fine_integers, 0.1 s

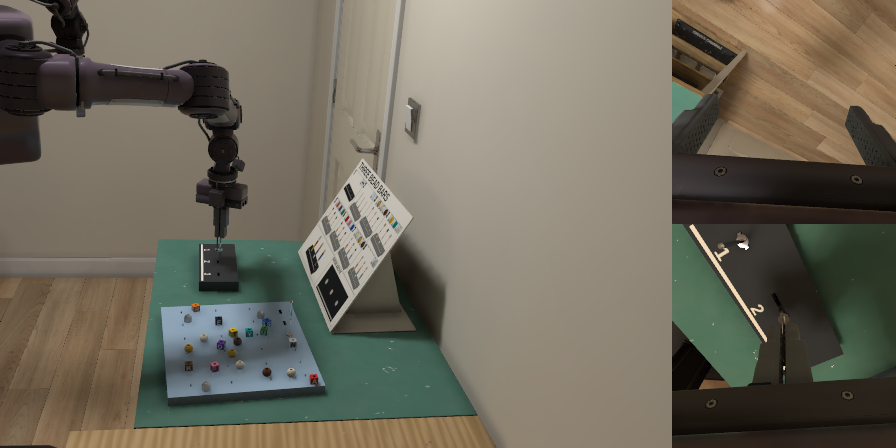R 530 -88 110, -1 0 -100, 64 -77 0, 2. L 351 375 319, 0 0 -100, 0 100 0, 110. Base. Camera -267 -1477 764, 59 72 -36, 79 -61 8
53021,-8848,11034,29533,10687,-100,216,35056,37529,31908,3,-31390,35,11000,0,0,0

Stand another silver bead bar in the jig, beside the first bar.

53135,-7699,9806,29531,10737,-44,39,35052,37470,31936,1,-31403,17,11000,-7,-14,-1
